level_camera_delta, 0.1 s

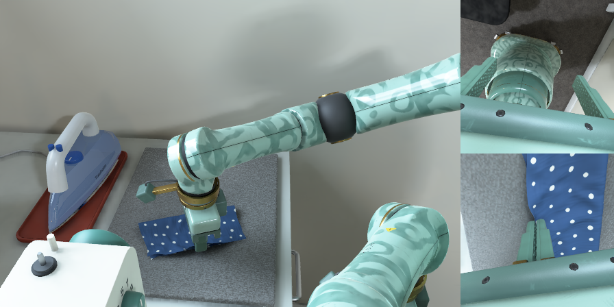R -59 590 558, -3 100 9, -28 -9 96, 2. L 213 595 374, 1 100 0, 10 0 100, 110. Camera 1384, 0 57 82, 100 1 0

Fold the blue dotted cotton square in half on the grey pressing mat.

R499499501500500500514 L500500500
